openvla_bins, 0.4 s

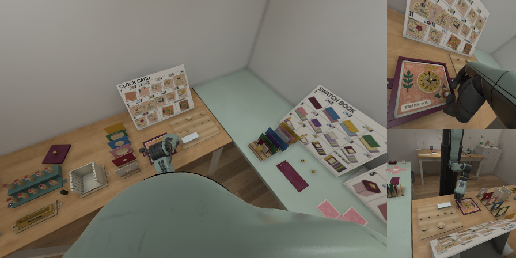R -138 117 892, 0 56 83, 21 -81 55, 8, tips 23 37 128, 24 75 130, 8 52 89, -13 48 79. Base. Camera 832, 0 -56 -83

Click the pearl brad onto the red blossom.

130 128 123 128 128 128 17 128 128 128 128 128 128 128 128 128 128 128 128 128 128 128
